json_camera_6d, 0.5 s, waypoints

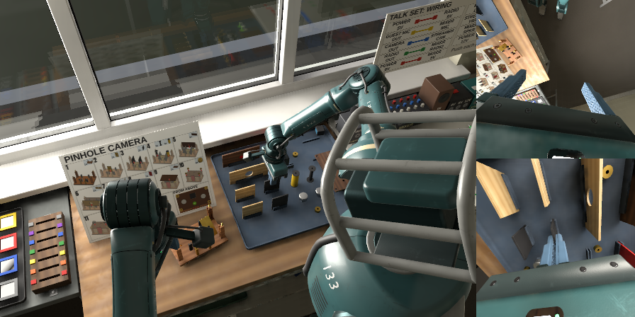R 114 72 1436, 1 64 77, -32 -73 60, 3. L -128 189 701, 2 63 77, -28 74 -60, 110. Base. Camera 1226, -2 -63 -77
{"right": {"position": [0.114, 0.072, 1.436], "rotation": [-0.946, 0.253, -0.201, -0.323, -0.730, 0.602], "gripper": 0.003}, "left": {"position": [-0.128, 0.189, 0.701], "rotation": [0.959, 0.208, -0.192, -0.282, 0.745, -0.605], "gripper": 0.110}, "base": [0.000, 0.000, 0.000]}

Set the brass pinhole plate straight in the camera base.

{"right": {"position": [0.114, 0.073, 1.438], "rotation": [-0.946, 0.257, -0.195, -0.323, -0.733, 0.598], "gripper": 0.018}, "left": {"position": [-0.128, 0.189, 0.701], "rotation": [0.959, 0.208, -0.192, -0.282, 0.745, -0.605], "gripper": 0.110}, "base": [0.000, 0.000, 0.000]}
